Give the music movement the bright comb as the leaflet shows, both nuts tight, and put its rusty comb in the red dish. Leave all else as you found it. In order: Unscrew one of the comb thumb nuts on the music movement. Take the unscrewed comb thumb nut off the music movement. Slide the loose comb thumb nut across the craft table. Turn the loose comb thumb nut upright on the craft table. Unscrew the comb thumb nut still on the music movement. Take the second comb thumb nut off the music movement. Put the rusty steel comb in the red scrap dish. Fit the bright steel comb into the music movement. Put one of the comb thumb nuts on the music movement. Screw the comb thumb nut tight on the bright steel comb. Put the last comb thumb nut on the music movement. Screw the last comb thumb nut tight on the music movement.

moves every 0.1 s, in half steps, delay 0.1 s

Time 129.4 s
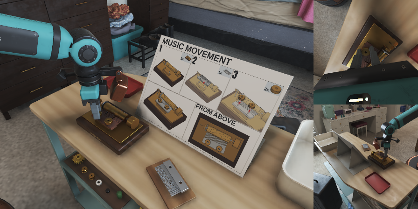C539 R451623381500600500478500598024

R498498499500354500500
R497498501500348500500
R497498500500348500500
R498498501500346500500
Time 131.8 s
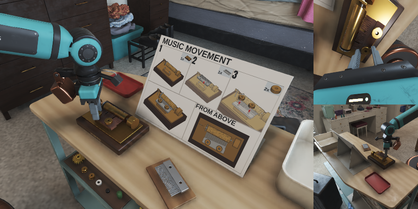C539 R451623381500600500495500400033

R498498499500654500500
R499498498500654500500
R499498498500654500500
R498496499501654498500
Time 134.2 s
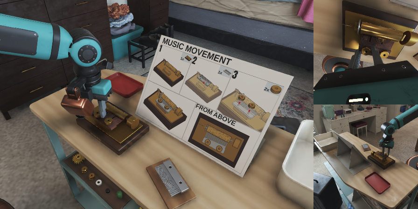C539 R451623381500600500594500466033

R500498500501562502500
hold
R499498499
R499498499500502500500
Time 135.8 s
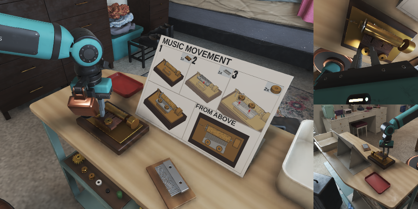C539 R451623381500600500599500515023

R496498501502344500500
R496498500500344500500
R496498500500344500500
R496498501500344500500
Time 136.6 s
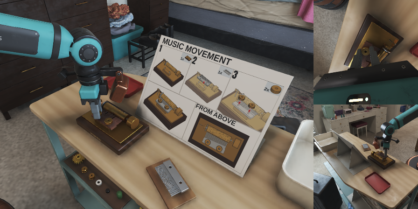C539 R452623381501600500485500599023

R494498498499344502500
R494498499499344502500
R496498499500344500500
R496498498500344500500
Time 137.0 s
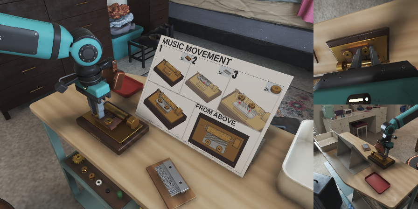C539 R452623381501600500411500546023

R495498498500346500500
R496498499500346500500
R496498498500346500500
R496498497500344500500
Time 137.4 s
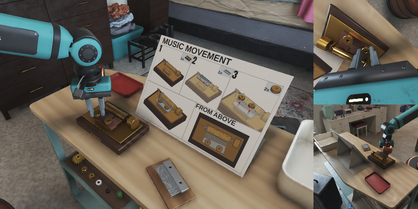C539 R451623381500600500403500475023

R496498499500344500500
R497498498500344500500
R496498499500344500500
R497498499499344498500
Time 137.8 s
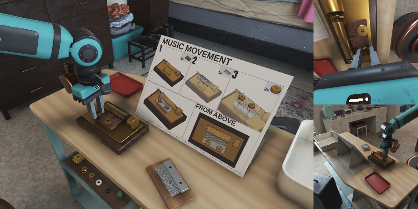C539 R451623381500600500454500411023

R497498499499352498500
R498498498500392500500
R498498500500438500500
R498498500500474500500
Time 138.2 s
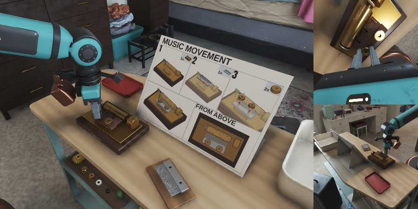C539 R451623381500600500524500403023

hold
hold
hold
R498498499500546500510
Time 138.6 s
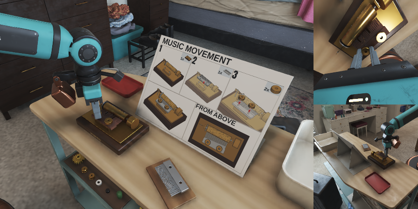C539 R451623381500600500531500405023

R498498499500592500500
R498498499500632500500
R498496500500646500500
R498496500500652500500
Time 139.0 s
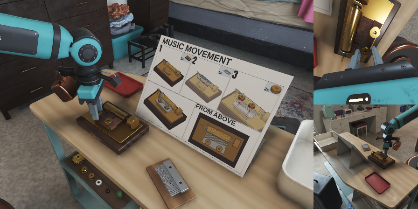C539 R451623381500600500474500403033

R498496499500654500500
R497498499500654500500
R499498498500654500500
R498498499500654500500
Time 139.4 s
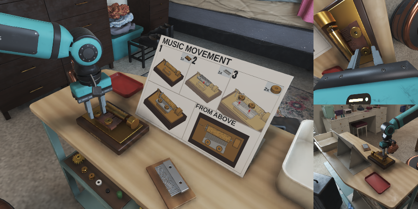C539 R451623381500600500417500445033

R498498499500654500500
R498498499501654498500
R498498500500654498500
R498498500500652498500
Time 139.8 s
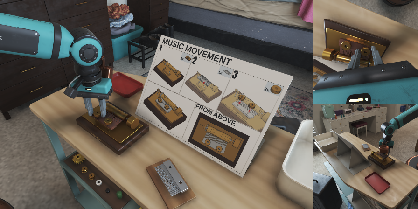C539 R451623381500600500406500535033

R497496499500652500500
R497496499500654500500
R499496499500654500500
R498498499500654500500
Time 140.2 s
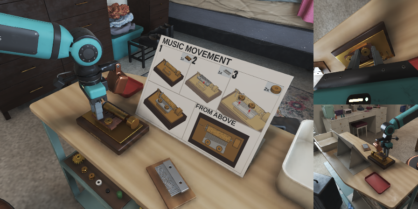C539 R451623381500600500453500588033

R498498499500654500500
R498498500500654500500
R498498500498654500500
R498498500498654500500
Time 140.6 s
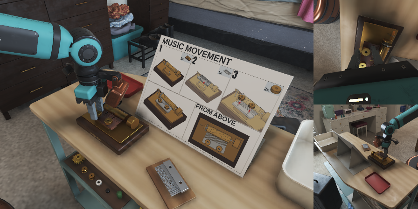C539 R451623381500600501534500594033

R498498501498654501500
R500498500500654500500
R498498499500654500500
R498498499500654500500
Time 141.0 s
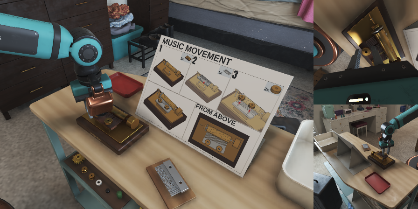C539 R451623381500600500596500527033

R498498499500654500500
R498498500498654500500
R498498500498646500500
R498498501500606500500
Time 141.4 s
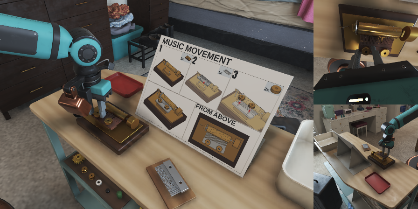C539 R451623381500600500590500456033

R499496498500562500500
R499496498
hold
hold
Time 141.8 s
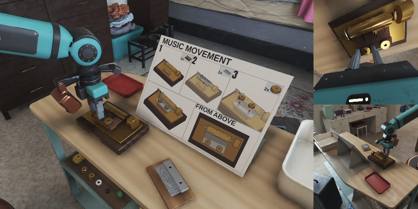C539 R451623381500600500568500427033

R499498499500500500467
hold
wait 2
R497498500500492500500
R497498500500454500500
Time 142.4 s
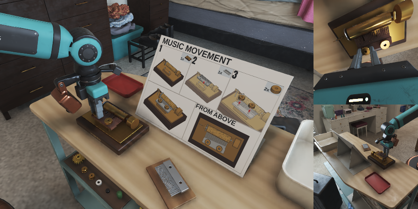C539 R451623381500600500568500427024

R497498500500408500500
R497498500500372500500
R497498500500354500500
R498498501500348500500
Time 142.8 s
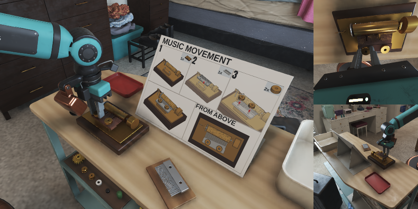C539 R451623381500600500590500456024

R498498501500346500500
R496498500500346500500
R496498501500344500500
R496498500500344500500
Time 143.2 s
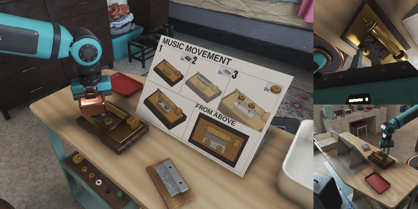C539 R452623381500600500589500545024

R496498500500344500500
R494498500501346501500
R496498500501346502500
R496498500501346502500
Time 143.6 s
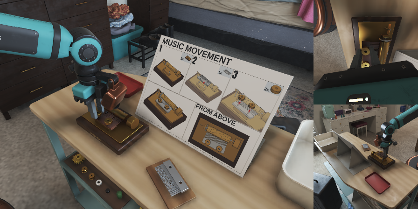C539 R452623381500600500536500593024

R496498499500344500500
R494498500500344500500
R494498498500344500500
R494498499500346500500
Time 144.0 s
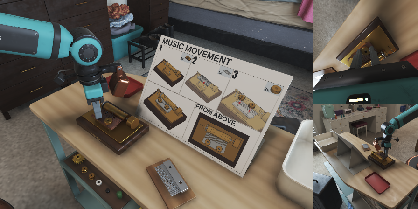C539 R452623381501600500455500589024

R496498499499346502500
R496498498498346501500
R496498497498346501500
R495498497500344500500
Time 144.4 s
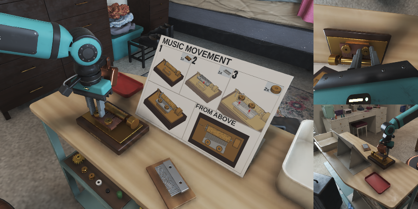C539 R451623381501600500404501527024

R496498498500344500500
R496498497500344500500
R496498499498346499500
R497498498498346499500
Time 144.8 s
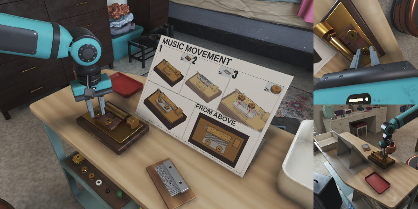C539 R451623381500600501416501446024

R497498497500346500500
R497498499498344501500
R497498499498352501500
R498498498498392500500
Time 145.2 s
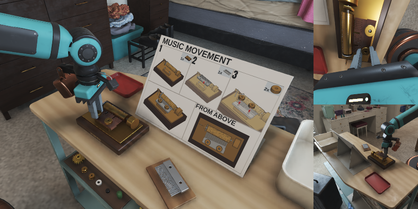C539 R451623381500600500494500400024

R498498500500438500500
hold
R498498499
hold
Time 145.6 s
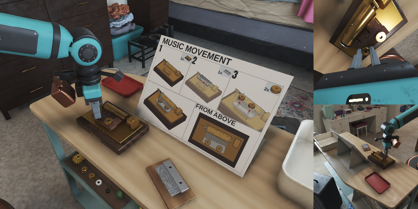C539 R451623381500600500530500404024

hold
R498498499500546500510
R498498499500592500500
R498498499498632499500
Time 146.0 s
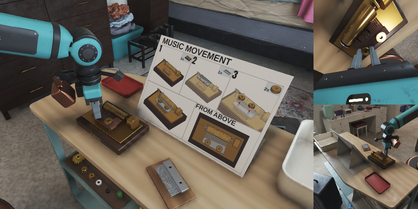C539 R451623381500600501527501404028

R498498500498646500500
R498498500500652500500
R498498499500654500500
R499496498500654500500
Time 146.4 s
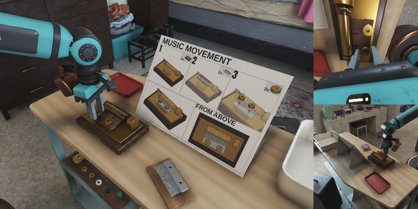C539 R451623381500600500455500411034

R499496498500654500500
R498498499500654500500
R498498499501654498500
R498498499501654498500
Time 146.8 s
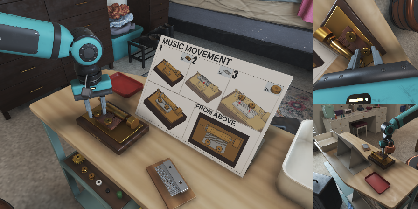C539 R451623381500600500404500473034

R498498500500654498500
R498498500500654500500
R497498499500654500500
R497496499500654500500
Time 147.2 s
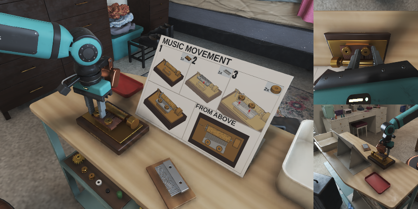C539 R451623381500600500416500554034

R497496500500654500500
R497496501500654500500
R498498499500652500500
R498498500498652500500
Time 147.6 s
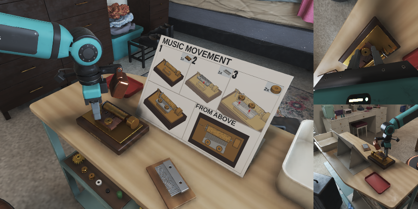C539 R451623381500600500483500599034

R498498498498654500500
R498498500498654500500
R500498500500654500500
R500498500500654500500
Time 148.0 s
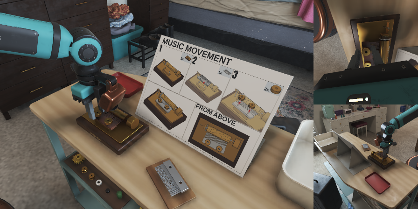C539 R451623381500600500570500572034

R498498499500654500500
R498498499500654500500
R498498499498654499500
R498498500498654500500
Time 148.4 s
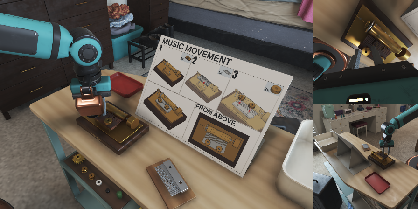C539 R451623381500600500600500507034

R498498500500646500500
R498498501500608500500
hold
R499496498
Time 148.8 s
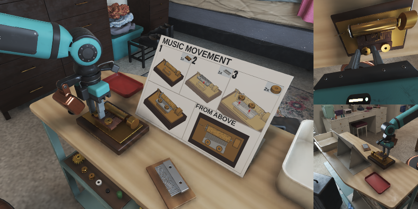C539 R451623381500600500576500435034

hold
hold
R499498499500500500466
hold
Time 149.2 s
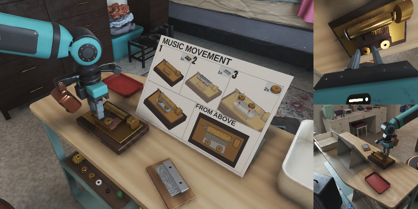C539 R451623381500600500568500427034

hold
hold
R497498500500492500500
R497498500500454500500
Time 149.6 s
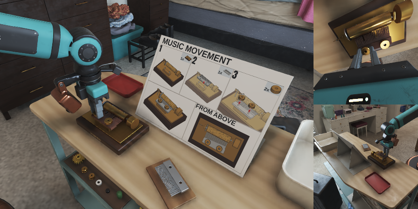C539 R451623381500600500568500427024

R497498500500408500500
R497498500500372500500
R498498501500354500500
R498498501500348500500
